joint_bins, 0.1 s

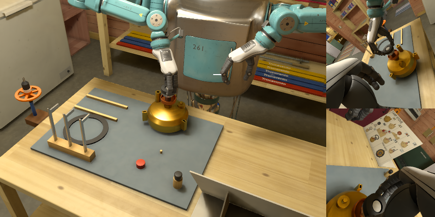R joints 124 45 -108 140 65 -61 74, 392 -95 165, 0 1 -100, 86 51 1, 41, tips 15 16 124, 21 71 125, 4 73 125. L joints 131 58 -103 136 103 -53 16, 360 121 227, 0 0 -100, -47 88 0, 50, tips 15 -14 124, 21 -79 125, 4 -79 125. Torso joints 287. Base. Camera 1243 112 792, -75 -20 -64, -27 96 1

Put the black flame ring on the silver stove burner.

128 128 128 128 128 127 129 105 128 124 128 128 130 128 128 130 128 128 128 128 128 128 128 128 133 128 128 128 128 128 128 128 128 128 128 128 128 128
